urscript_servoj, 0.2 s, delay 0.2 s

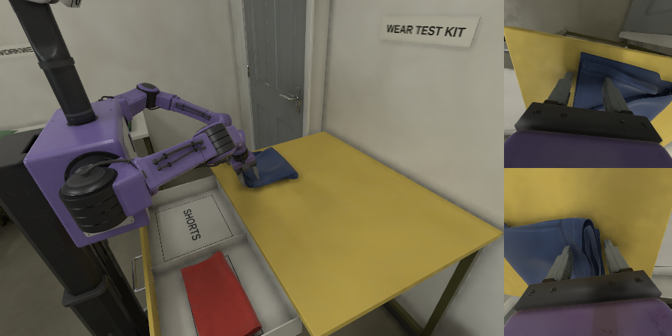R joints 91 -20 55 53 -61 -69 3, 520 147 860, 23 0 -97, -97 0 -23, 58. L joints 89 65 67 98 -82 -68 -34, 522 348 858, 17 0 -98, 98 0 17, 56. Torso joints 798. Base. Camera 196 -724 1502, 31 79 -53, 91 -41 -8
servoj([1.5945, -0.3569, 0.9586, 0.9284, -1.0613, -1.2058, 0.0583]) # right
rq_move(99) # right
servoj([1.5451, 1.1285, 1.1762, 1.7074, -1.4270, -1.1949, -0.5952]) # left
rq_move(103) # left
set_torso([0.798])
set_base([0.000, 0.000, 0.0000])

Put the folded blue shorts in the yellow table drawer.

servoj([1.5798, -0.3681, 0.9501, 0.8989, -1.0682, -1.2030, 0.0446]) # right
rq_move(127) # right
servoj([1.5368, 1.1152, 1.1765, 1.6873, -1.4295, -1.1777, -0.6064]) # left
rq_move(130) # left
set_base([0.000, 0.000, 0.0001])
